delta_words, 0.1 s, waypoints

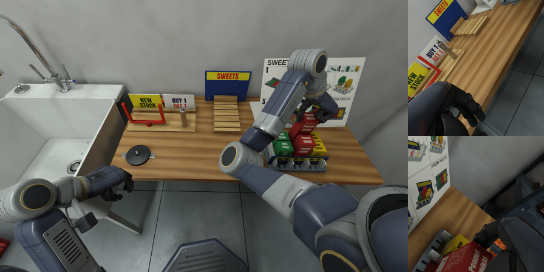R 368 433 416, -2 100 -2, 100 2 -3, 45, tips 15 15 124, 24 75 125, 6 75 125, -10 43 56, -22 41 51. L -245 514 188, 0 100 0, -51 0 -86, 14, tips 15 -32 124, 24 -61 126, 7 -60 125, -10 -40 66, -22 -40 59. Base. Camera 616, 0 78 62, 100 0 0

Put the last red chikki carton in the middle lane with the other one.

R down 15 away 1 tipaway 1 tipright 1 close 15t501512499i499493499m500495499r500500500l501499501 L right 1 tipaway 0r500500500l500500500 B500499500
